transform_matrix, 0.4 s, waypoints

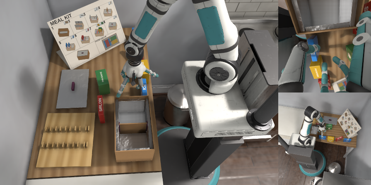R 372 -150 171, 0 1 -100, 50 -87 -1, 51, tips 0 -34 146, 113 -37 129, 20 27 147, -20 27 147, -113 -37 129. Base. Camera 421 544 1112, -6 -56 -83, -100 6 3
matrix: 0.866 0.500 -0.001 0.372 0.500 -0.866 0.014 -0.150 0.006 -0.013 -1.000 0.171; gripper: 0.051; thumb: 0.000 -0.034 0.146; index: 0.113 -0.037 0.129; middle: 0.020 0.027 0.147; ring: -0.020 0.027 0.147; little: -0.113 -0.037 0.129
base: 0.000 0.000 0.000

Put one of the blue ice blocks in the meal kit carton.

matrix: 0.612 0.791 -0.002 0.361 0.791 -0.611 0.007 -0.300 0.004 -0.006 -1.000 0.157; thumb: 0.000 -0.033 0.146; little: -0.112 -0.036 0.130
